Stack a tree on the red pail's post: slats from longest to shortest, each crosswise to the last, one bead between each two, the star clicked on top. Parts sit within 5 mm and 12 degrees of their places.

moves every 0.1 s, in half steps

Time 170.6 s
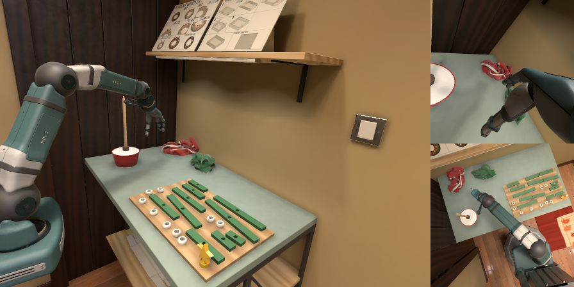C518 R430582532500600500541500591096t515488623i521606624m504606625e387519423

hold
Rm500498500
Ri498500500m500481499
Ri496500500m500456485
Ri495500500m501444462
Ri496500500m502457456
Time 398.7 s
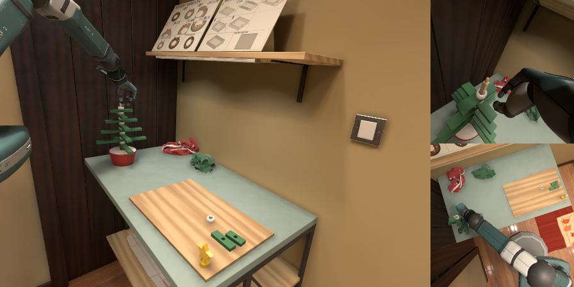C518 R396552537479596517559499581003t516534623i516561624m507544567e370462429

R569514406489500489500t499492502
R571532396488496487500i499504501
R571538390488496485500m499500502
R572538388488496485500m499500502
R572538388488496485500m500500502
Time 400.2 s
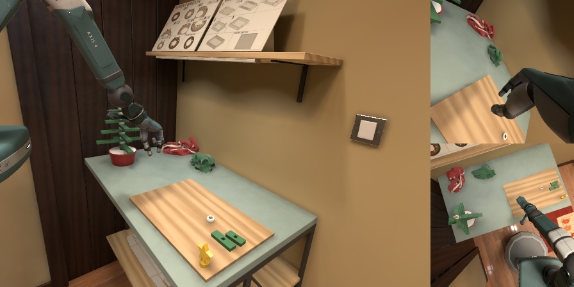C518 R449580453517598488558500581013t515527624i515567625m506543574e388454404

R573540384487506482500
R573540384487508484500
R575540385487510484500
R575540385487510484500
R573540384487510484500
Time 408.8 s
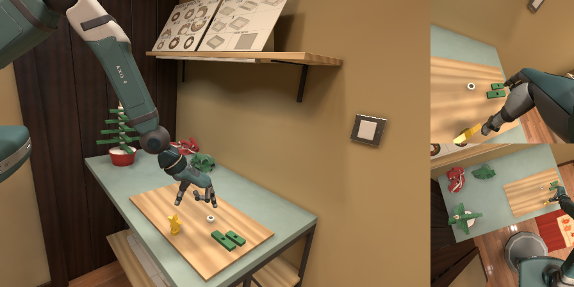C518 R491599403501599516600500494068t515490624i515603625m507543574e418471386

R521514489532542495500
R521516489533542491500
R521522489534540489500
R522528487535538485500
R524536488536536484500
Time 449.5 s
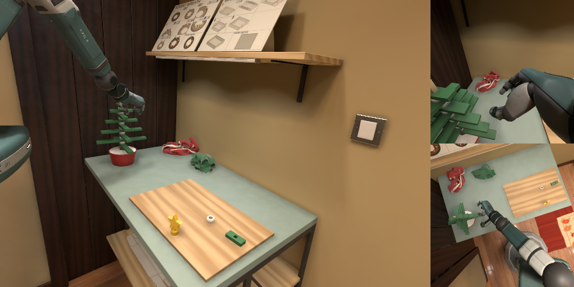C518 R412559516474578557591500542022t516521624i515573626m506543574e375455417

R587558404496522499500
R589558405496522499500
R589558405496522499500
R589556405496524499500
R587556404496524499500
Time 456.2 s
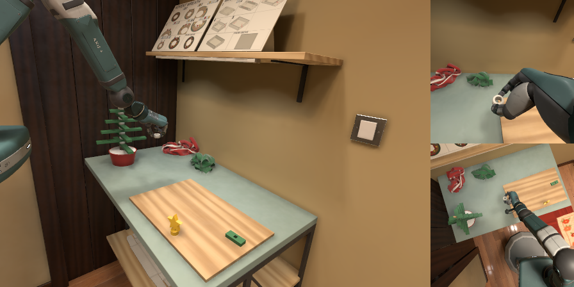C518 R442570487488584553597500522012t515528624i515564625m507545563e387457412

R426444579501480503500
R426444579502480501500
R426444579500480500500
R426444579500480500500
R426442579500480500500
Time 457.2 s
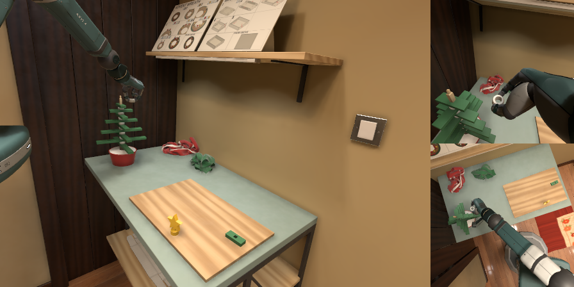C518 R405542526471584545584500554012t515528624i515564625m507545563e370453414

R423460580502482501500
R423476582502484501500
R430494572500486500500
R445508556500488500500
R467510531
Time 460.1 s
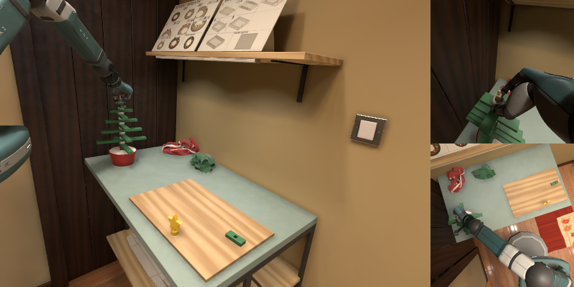C518 R386550546464583542576499565013t516527624i515565625m507545563e368462430

Rt500495500i500505500
Rt499494500i500507500m500499505
R500498500t499497500i500505500m500499506
Rm500500506
Rm500500506
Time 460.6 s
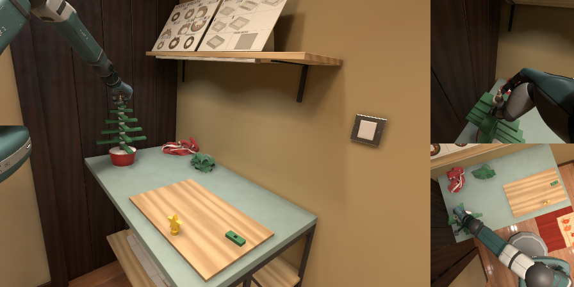C518 R386551546464583542576499565022t515522624i515572626m507544568e368462430

Rm500500505
Rm499499504
R500500500m499500502
hold
R503498497t500499501i500501500m500500501
R515482482500504500500
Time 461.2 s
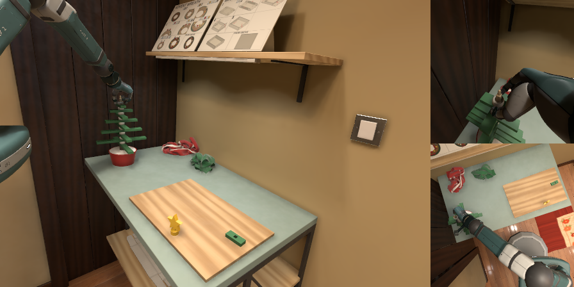C518 R386551546464583542576499565022t515522624i515572626m506543574e368462430

R531470462500506500500t500499500
R550472440496508499500
R564488426491508495500
R576514417486504491500
R582536411483502487500
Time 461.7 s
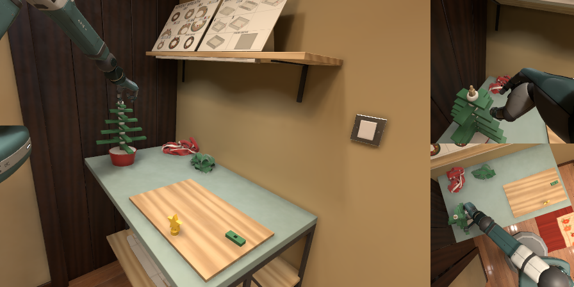C518 R399547531470586540579499561023t515521624i515573626m506543574e370456420

R585548408480500486500
R586548406480500486500
R588548407480500486500
R588550407481498487500
R588550407480498484500
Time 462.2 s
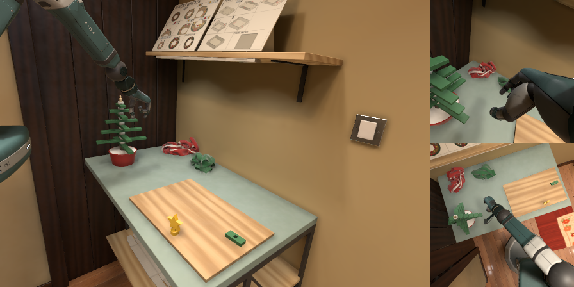C518 R421560507481595525579500561023t515521624i515573626m506543574e377454414

R589550405480496484500
R589550405482496485500
R589550405481496487500
R589550405482496485500
R587550404482494485500
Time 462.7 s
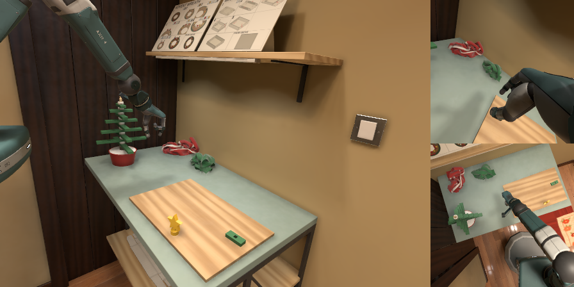C518 R442573483493599509577500564023t515521624i515573626m506543574e387457412

R588550402482494485500
R588550402482494485500
R589550403482494485500
R587550404482494485500
R588550402483494483500
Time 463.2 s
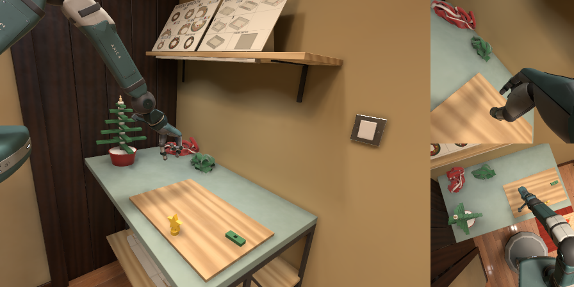C518 R464586459506600493573501568023t515521624i515573626m506543574e400462409

R586550402483494483500
R588552402483496483500
R587552404483496483500
R585552404484496481500
R586550402484496481500
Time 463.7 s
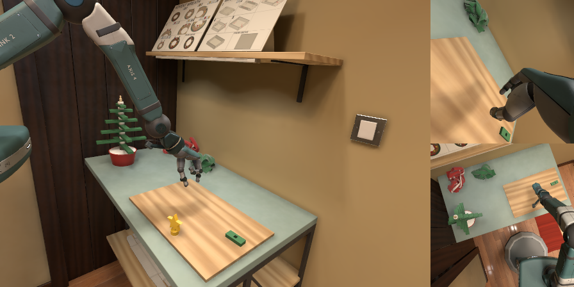C518 R486599435520596479570500571023t515521624i515573626m506543574e415473403

R586550402484498481500
R585552404485498484500
R584552405485500484500
R581548408485500484500
R567540423487500484500
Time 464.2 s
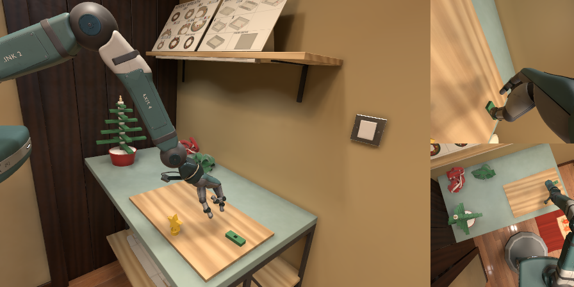C518 R508612410533588467570501572023t515521624i515573626m506543574e429488394

R549530443490500488500
R528516470
hold
hold
hold
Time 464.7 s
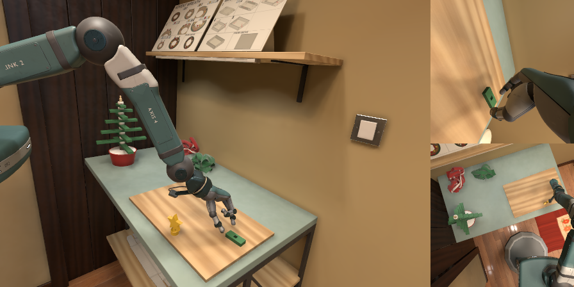C518 R515616403538585463570500572023t515521624i515573626m506543574e432494391

R501500498
hold
hold
hold
R521510501
R537520503
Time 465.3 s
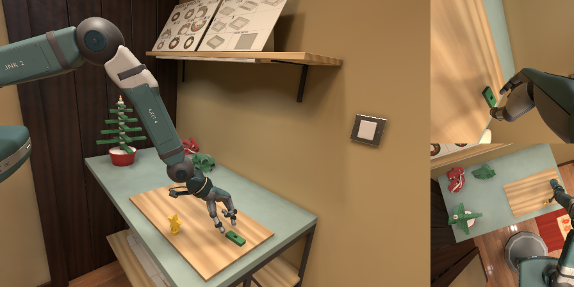C518 R516616402538584463570500572023t515521624i515573626m506543574e433495391

R537530503500502500500
R523534502
R510534502
R504532501
R500522500
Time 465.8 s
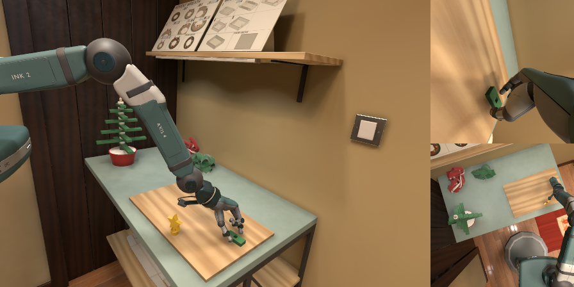C518 R522625403538585463570500571023t515521624i515573626m506543574e436504391

R500508500500500500500
R499500502
hold
R500500500
hold
Rt500505500i500494500
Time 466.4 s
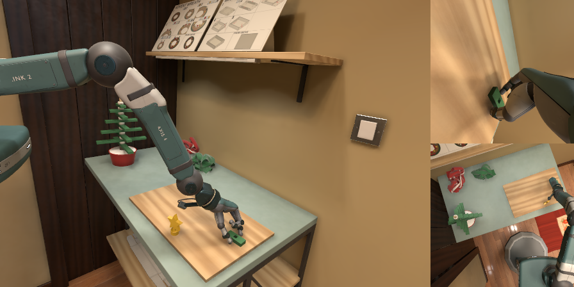C518 R522626403538585463570500571023t515521624i515573626m506543574e437505391

hold
Ri500494500
Rt500504500i500494500
Rt500503500i500494500
Rt500503500i500494499
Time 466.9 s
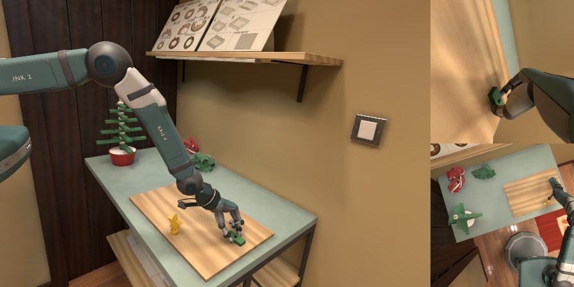C518 R522626403538585463570500571013t515526624i515565626m506543574e437505391

Rt500501500i500497499
Rt501505499i501493498m500500499
Rt501510497i501490497m500500497
Rt501512497i502489497
R494486504499498497500t501512497i502488497m500500497
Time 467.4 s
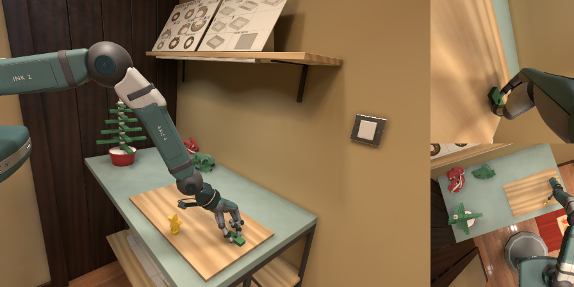C518 R522626403538585463570500571011t515527624i515563625m506543572e437505391

R487462512497494497500m500500497
R471454526493486491500m500500497
R453472540488478485500m500500497
R441492550485472482500
R437500555484470479500m500500497
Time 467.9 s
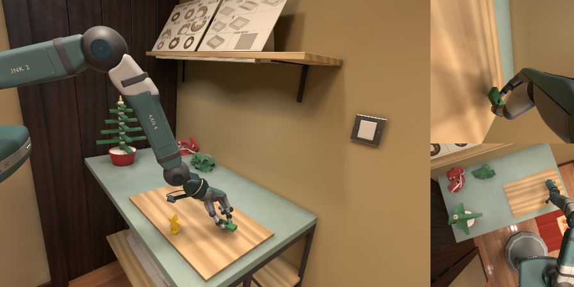C518 R513618410551578463559500580011t515527624i516563626m506544568e433497396

R437500555485470477500
R434500557486472475500
R434504557488472476500m500500497
R436514557489474477500
R452532544492480480500
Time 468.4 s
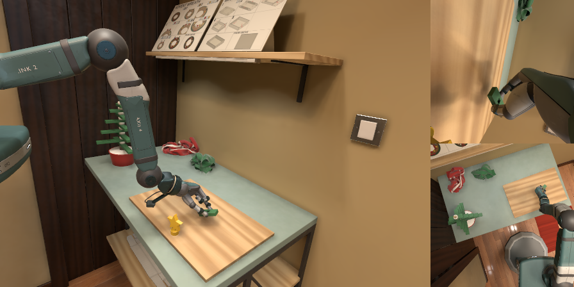C518 R498619425574560470538500593011t515527624i516563626m506544564e430498406

R482548521m500501499
R502544505
R504524500500500500500
R500506500
hold
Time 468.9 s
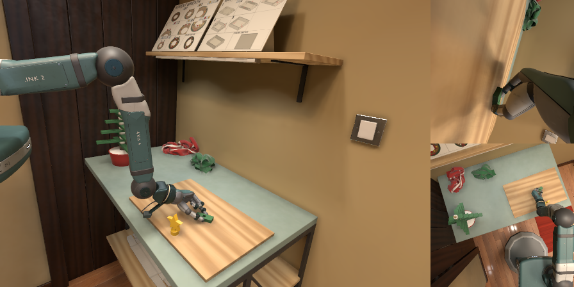C518 R496626428578556472534500594012t515527624i516563626m506545563e432507408

hold
R499470502
R493442508500498500500
R472428528500492500500
R450434550499488502500
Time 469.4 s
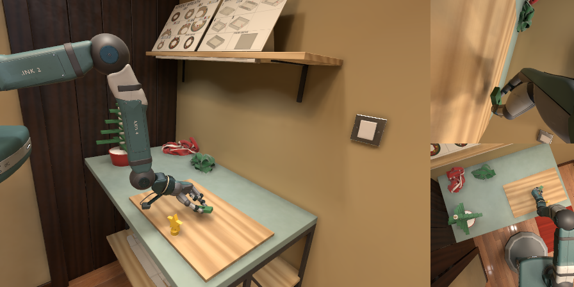C518 R493617430579556474532500595012t515527624i516563626m506545563e429498409

R438438564501484503500
R432442569501482503500
R429444570501482503500
R431444570500482504500
R430444572500480504500
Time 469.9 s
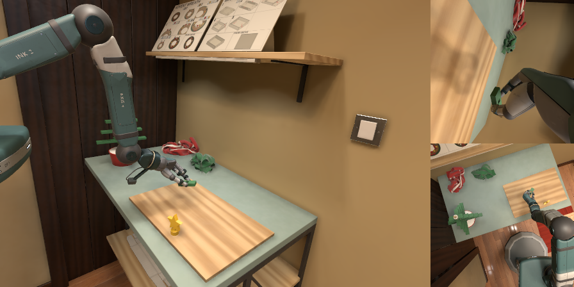C518 R477602448580558486517500599012t515527624i516563626m506545563e416482416

R430444572501480503500
R430444572501480503500
R430444572501480503500
R428444573500480504500
R428444573500480504500
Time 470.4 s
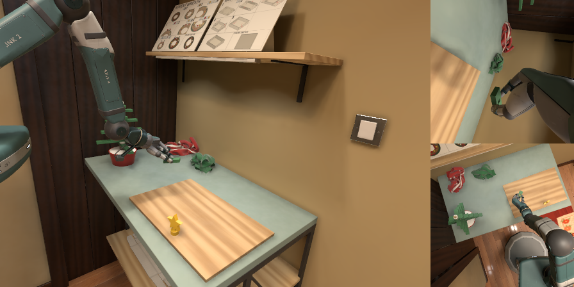C518 R459588466580560500500500600012t515527624i516563626m506545563e400469419

R428444573500480504500
R430444574501480503500
R430444574499480502500
R428444573499480504500
R428444573499480504500
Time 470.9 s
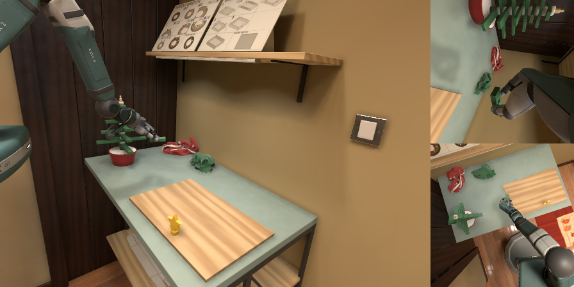C518 R441573485577562514482500598012t515527624i516563626m506545563e385459417

R428442573500480504500
R428442573500482504500
R428444573500482504500
R428444573499482502500
R428444573499482502500
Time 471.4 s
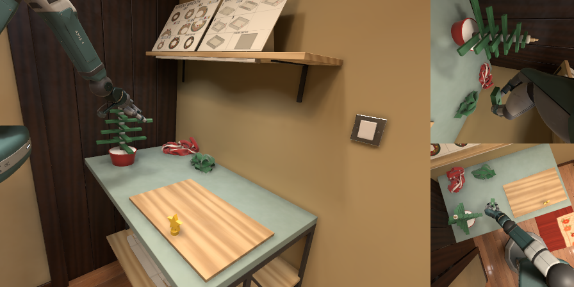C518 R424559504572564525466500594012t515527624i516563626m506545563e374454414

R428444573499482504500
R426444573499484504500
R426444573499484504500
R426444573499484502500
R426444573501484503500
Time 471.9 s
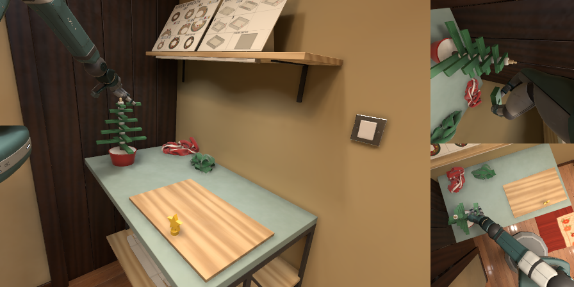C518 R408546521567566534454501589012t515527624i516563626m506545563e367452414

R426448573500486504500
R423460576499486504500
R423476576499484502500
R432494569500486500500
R446508554500490500500
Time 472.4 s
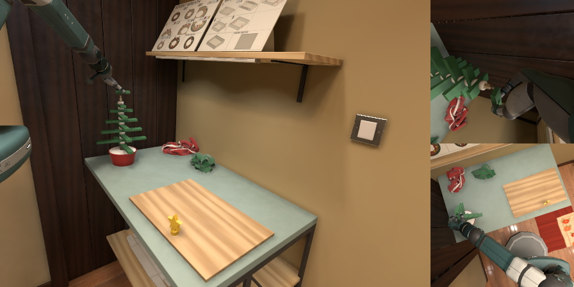C518 R388536541560568542443501582012t515527624i516563626m506545563e363455421

R467508531502494501500
R486504510
hold
hold
hold
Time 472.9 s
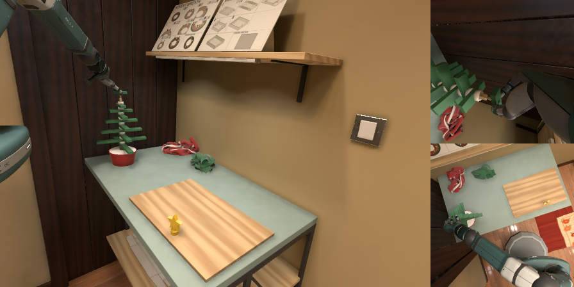C518 R384538545559568544440500580012t515527624i516563626m506545563e362457424

hold
hold
hold
hold
R501512503
R503526503499502502500
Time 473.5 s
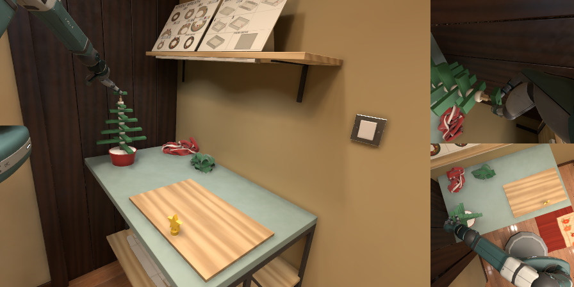C518 R384538545559568544440500580012t515527624i516563626m506545563e362457424

R503532503
R501530503
R500530500
R499528497
R500518500
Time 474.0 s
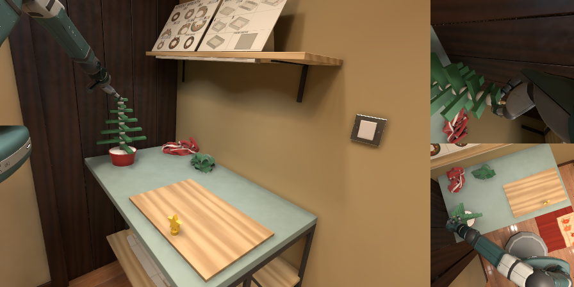C518 R384547546559568543441500581012t515527624i516563626m506545563e363460428

Rt502512497i501489497
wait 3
Rt501508498i501492498
Rt500502500i500498500
Rt500499500i500501500
Rt500497500i500503500
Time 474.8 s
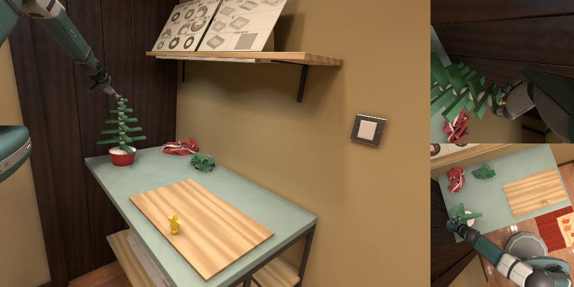C518 R384547546559568543441500581014t515526624i515565626m506545563e363460428

Rt500495500i500506500m500500501
Rt500493500i500509499m500498504
Rt500497500i500506499m500499507
Rt501500500m500499507
Rt500502500i500499500m500500506
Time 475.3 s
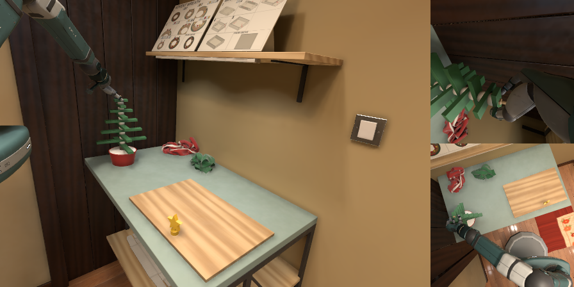C518 R384547546559568543441500581022t515521624i515572625m506543570e363460428

Ri500499500m500500505
hold
hold
R480482484500498500500t500496500i500504500
R468466467500496500500
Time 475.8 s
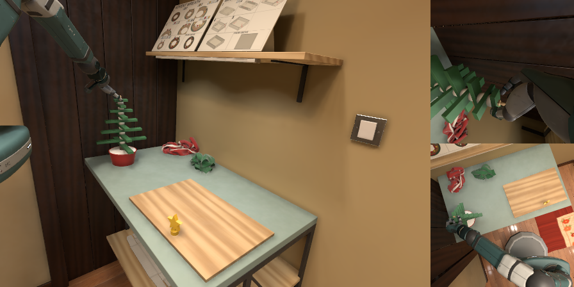C518 R382545544558569544440499580023t515521624i515573625m506543574e362460427

R489462443496502505500
R527476427492512510500
R568494421488524515500
R592506423489530517500
R588510437491528514500
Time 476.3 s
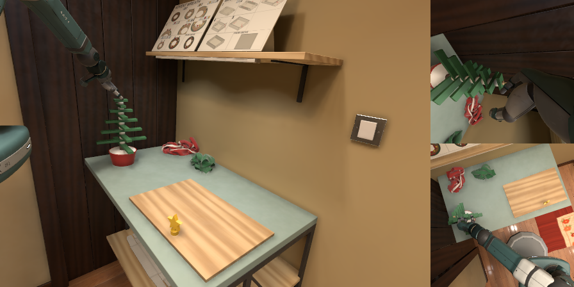C518 R393542526556577530454499589026t515518624i515576625m506543574e363452414

R569510451494522511500
R542504473495514507500
R519502488
hold
hold
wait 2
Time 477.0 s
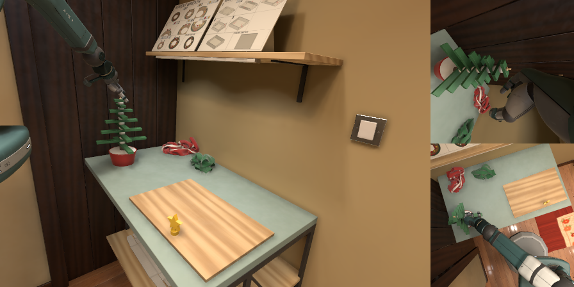C518 R400543521555580524461500592026t515518624i515576625m506543574e365451412

hold
R502500501
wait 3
Rt500499501i500502501m500500501
Rt500493502i501509502m499501512
Rt500482501i503520501m498512532
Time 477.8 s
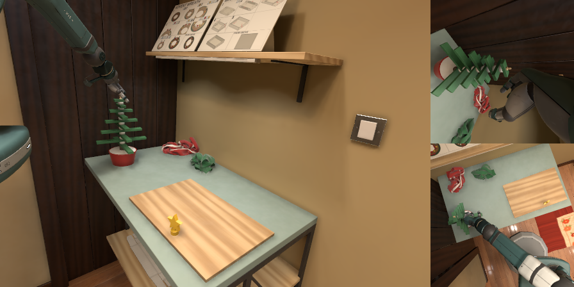C518 R401543521556580523461500592033t515514626i515581627m506543581e366451412

Rt500475499i505522500m498542547
Rt501476497i505518498m498555539
Ri504512497m500547519
Rm500529503
Rm500514499
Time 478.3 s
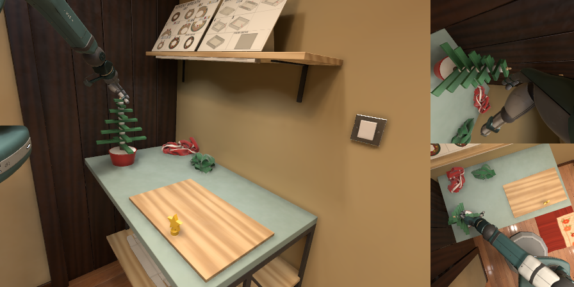C518 R401543521556580523461500592096t516488623i521605624m504602625e366451412

Rm500507500
hold
hold
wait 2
R517514472500504500500t499511502i500492502m500494500
R536532443500510500500t499517502i500483502m500488500
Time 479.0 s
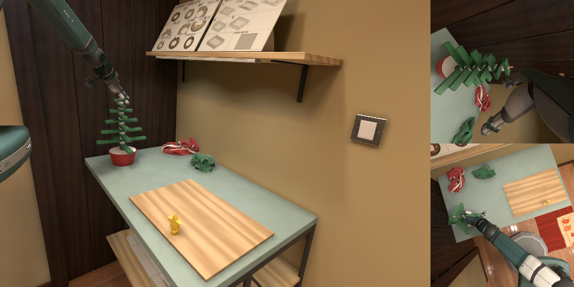C518 R402545517556580522463500593095t515493624i521602625m504603625e366451411

R553548415500514500500
R562554402500518500500t500510500i500488500m500488500
R569558394500520500500t500508500i500490500m500488500
R570560392500522500500t500510500i500490500m500488500
R570560392500524500500t500510500i500489500m500488500
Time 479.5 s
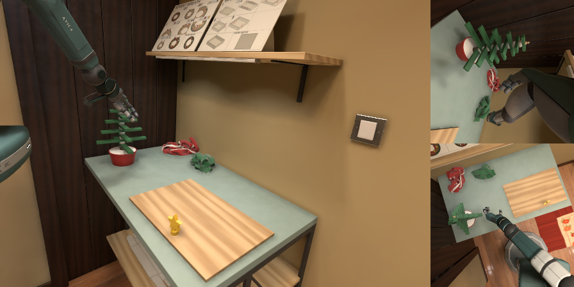C518 R418560492559580513479500598057t515511625i521581626m504584625e370449406

R572560392498524499500t500509500i500489500m500488500
R572560392498526499500t500508500i500488500m500488500
R574562393498528499500t500509500i500494500m500488500
R575562391500528500500t500510500i500494500m500495500
R575560391500530500500t500505500m500495500
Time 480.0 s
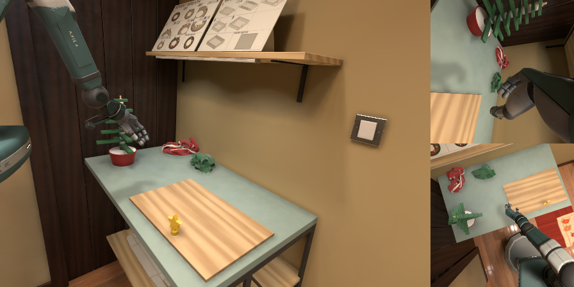C518 R435575465560580499502500600030t515524625i521568626m504569626e379452406

R573560390498530499500t500502499i500497499m500498499
R573560390498530499500t500502500m500498500
R573560390499532497500t500502500
R573562389500532500500t500502500i500501500
R573562389498532499500
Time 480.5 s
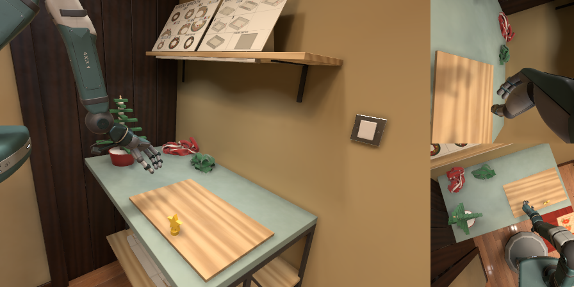C518 R452591438557580483529500596025t515527625i521566625m504567626e397459407

R575560389498532499500
R573560389501532498500
R569558394501532498500
R559548409498526499500
R545536431498518499500
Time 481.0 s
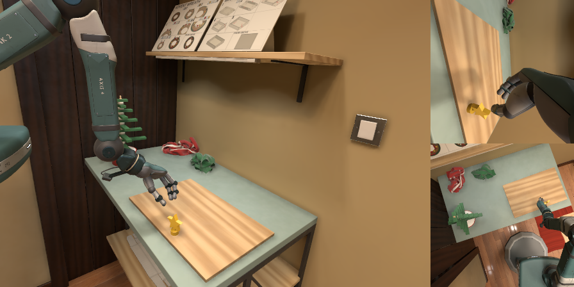C518 R467604413551580469552500585025t515527625i521567625m504567626e416472400

R525520460498510499500
hold
hold
R501500498
hold
hold
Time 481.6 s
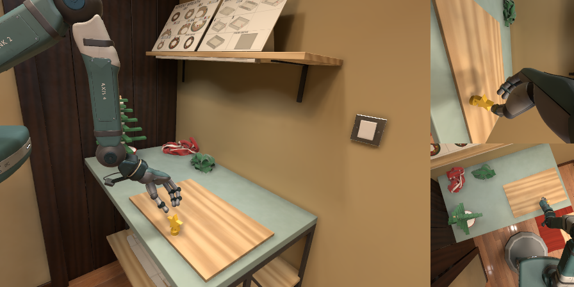C518 R469606410551579467554500584025t515527625i521567625m504567626e419474397

hold
R514516490500504500500
R527534484
R525544486499504497500
R511542493
